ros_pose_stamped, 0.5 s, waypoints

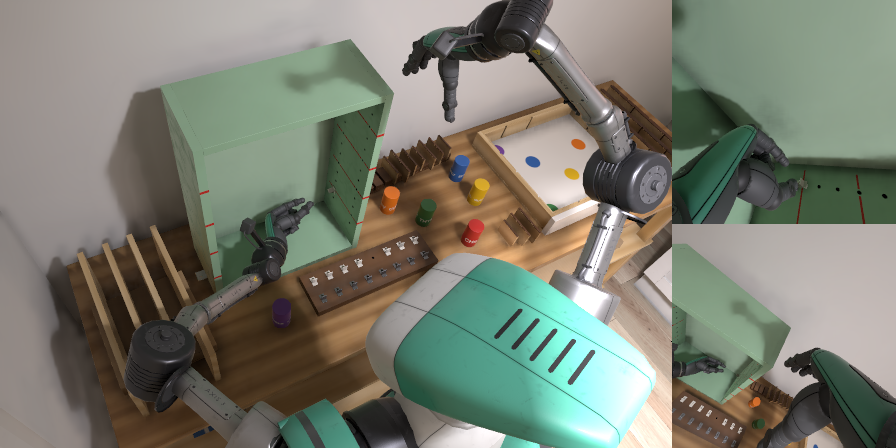R 467 -169 557, 0 0 -100, 100 0 0, 96, tips 15 -12 123, 21 106 124, 4 106 125, -13 107 122, -28 104 102. L 631 -50 119, 25 -96 9, -84 -16 52, 10, tips 15 -29 124, 15 -64 126, 7 -44 74, -10 -40 66, -22 -39 59. Base. Camera -32 327 1126, 47 -34 -81, -46 -88 10
right_pose: {position: {x: 0.4672, y: -0.1693, z: 0.5575}, orientation: {x: -0.707, y: -0.707, z: 0.000, w: 0.001}}
right_gripper: {position: 0.0960}
right_thumb: {thumb_x: 0.0149, thumb_y: -0.0120, thumb_z: 0.1231}
right_index: {index_x: 0.0211, index_y: 0.1056, index_z: 0.1242}
right_middle: {middle_x: 0.0039, middle_y: 0.1063, middle_z: 0.1253}
right_ring: {ring_x: -0.0126, ring_y: 0.1067, ring_z: 0.1216}
right_little: {little_x: -0.0282, little_y: 0.1043, little_z: 0.1022}
left_pose: {position: {x: 0.6310, y: -0.0500, z: 0.1191}, orientation: {x: 0.624, y: -0.251, z: 0.439, w: 0.595}}
left_gripper: {position: 0.0097}
left_thumb: {thumb_x: 0.0153, thumb_y: -0.0294, thumb_z: 0.1244}
left_index: {index_x: 0.0150, index_y: -0.0643, index_z: 0.1259}
left_middle: {middle_x: 0.0065, middle_y: -0.0439, middle_z: 0.0742}
left_ring: {ring_x: -0.0096, ring_y: -0.0402, ring_z: 0.0661}
left_little: {little_x: -0.0216, little_y: -0.0394, little_z: 0.0591}
base: {forward: 0.0000, left: 0.0000, turn_left: 0.000}

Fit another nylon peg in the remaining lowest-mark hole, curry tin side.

right_pose: {position: {x: 0.4672, y: -0.1693, z: 0.5575}, orientation: {x: -0.708, y: -0.707, z: 0.000, w: 0.000}}
left_pose: {position: {x: 0.6230, y: -0.0356, z: 0.1201}, orientation: {x: 0.611, y: 0.032, z: 0.411, w: 0.676}}
left_gripper: {position: 0.0090}
left_thumb: {thumb_x: 0.0154, thumb_y: -0.0295, thumb_z: 0.1244}
left_index: {index_x: 0.0148, index_y: -0.0641, index_z: 0.1258}
left_middle: {middle_x: 0.0065, middle_y: -0.0437, middle_z: 0.0735}
left_ring: {ring_x: -0.0096, ring_y: -0.0402, ring_z: 0.0663}
left_little: {little_x: -0.0213, little_y: -0.0393, little_z: 0.0586}
base: {forward: 0.0001, left: 0.0000, turn_left: 0.000}
